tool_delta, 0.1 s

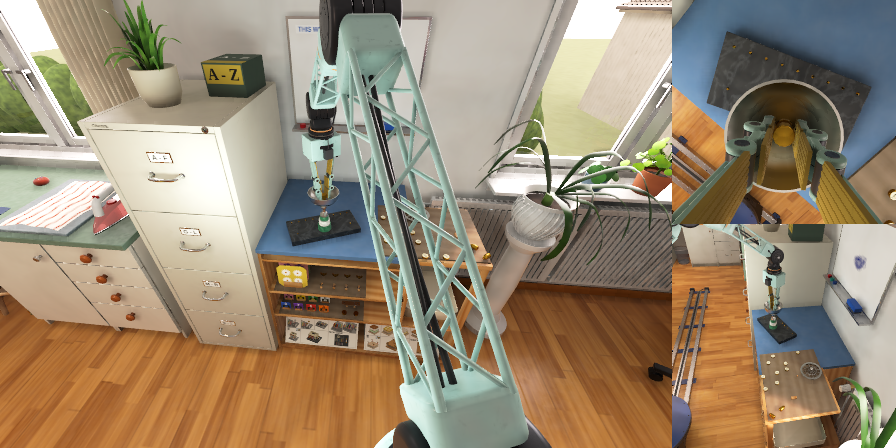R -51 606 978, 0 100 0, 87 0 50, 24. Base. Camera 817, 0 62 79, 100 0 0

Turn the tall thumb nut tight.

R499500498500500501510 B500500500
